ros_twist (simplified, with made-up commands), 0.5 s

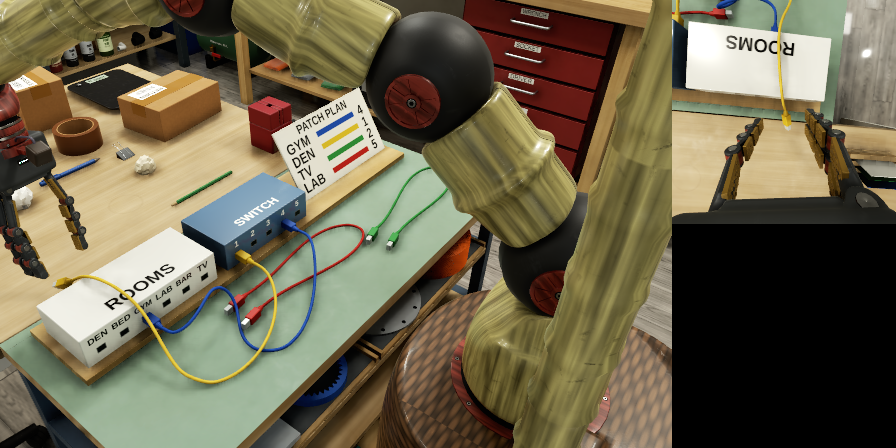R 701 210 103, -25 2 -97, -12 99 5, 68. Base. Camera -49 496 670, 48 -64 -60, -79 -61 0

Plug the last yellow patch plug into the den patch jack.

twist: {linear: {x: 0.015, y: -0.032, z: -0.034}, angular: {x: 0.82, y: 0.55, z: -0.19}}
gripper: {position: 0.029}
cmd_vel: {linear: {x: 0.000, y: 0.000}, angular: {z: 0.000}}
